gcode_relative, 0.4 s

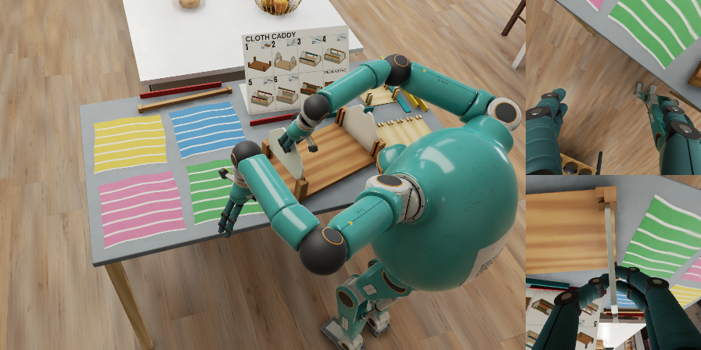R 400 213 1047, 35 0 -94, 9 100 3, 0, tips 0 -9 145, 12 7 147, -12 8 146. L 262 497 1071, 0 2 -100, 19 -98 -2, 126, tips 0 75 145, 12 -74 147, -12 -74 147. Base. Camera -293 929 2090, 48 -42 -77, -62 -79 5

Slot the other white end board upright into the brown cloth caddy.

T1 G91 G1 X0.5 Y-0.5 Z-9.4 A0.0 B0.0 C0.0 S0.0
